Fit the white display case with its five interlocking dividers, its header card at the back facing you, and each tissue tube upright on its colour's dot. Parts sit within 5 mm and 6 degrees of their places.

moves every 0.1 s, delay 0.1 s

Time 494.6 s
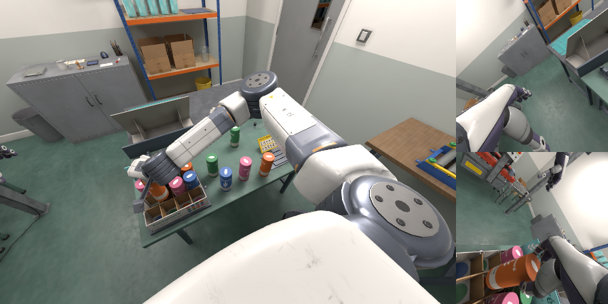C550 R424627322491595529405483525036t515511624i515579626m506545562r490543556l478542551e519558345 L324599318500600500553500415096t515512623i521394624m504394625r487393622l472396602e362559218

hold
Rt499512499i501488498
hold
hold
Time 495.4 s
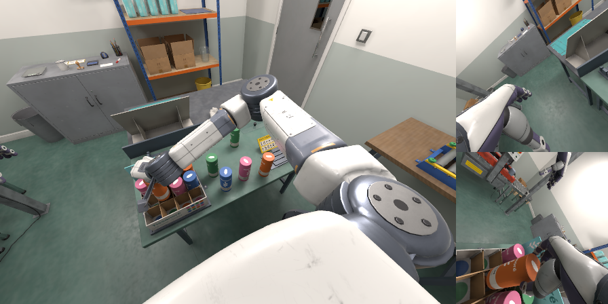C550 R425630323491595529405484525036t514511624i515579625m506545562r490543556l478542551e520561346 L324599318500600500553500415096t515512623i521394624m504394625r487393622l472396602e362559219

R500511500
R500505500
hold
R500500500
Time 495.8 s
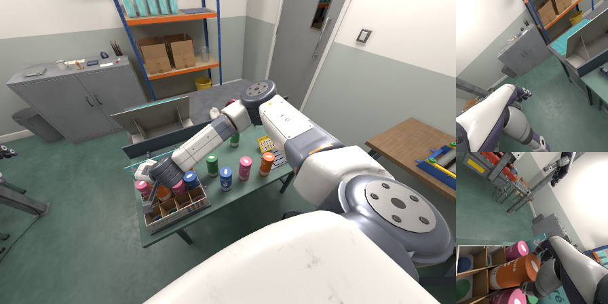C550 R425634323491595529404484525036t514511624i515579625m506545562r490543556l478542551e520563345 L324599318500600500553500415096t515512623i521394624m504394625r487393622l472396602e362559218

hold
hold
R500512500e497507498
R500525500e496514497
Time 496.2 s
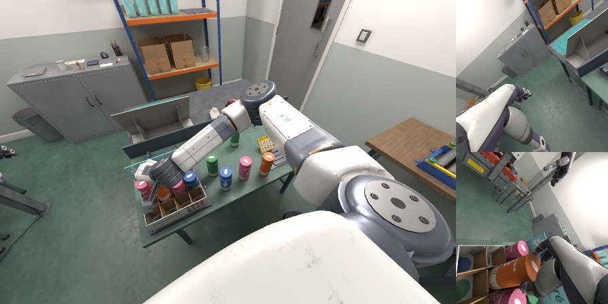C550 R425634323491595529404484525036t514511624i515579625m506545562r490543556l478542551e520564345 L324599318500600500553500415096t515512623i521394624m504394625r487393622l472396602e362559218

R500535499t501513499e497522496
R500536500e497524495
R500531499e497521495
R501522500
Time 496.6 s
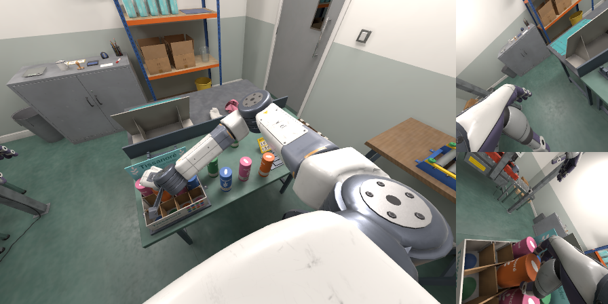C550 R425647323491595529404484525036t514511624i515579625m506545562r490543556l478542551e518573343 L324600318500600500553500415096t515512623i521394624m504394625r487393622l472396602e362559218

R500511500
R500504500t501509499i501491499
Rt500503500i500497500
Rt500499500i500501500
